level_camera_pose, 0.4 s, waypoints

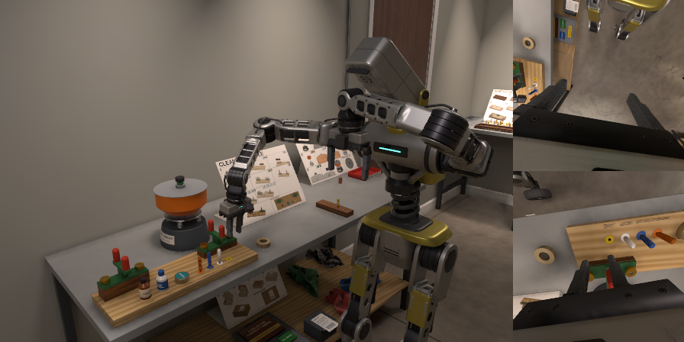R -97 647 1304, -10 99 8, -68 -1 -73, 33. L 259 381 1149, 0 100 0, 67 0 -75, 110. Base. Camera 773, -1 31 95, 100 3 0
R476662576490599508432499427033 L565595537500600500567500425110 B500500500

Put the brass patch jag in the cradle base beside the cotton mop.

R484662585484598513437500423033 B498500500
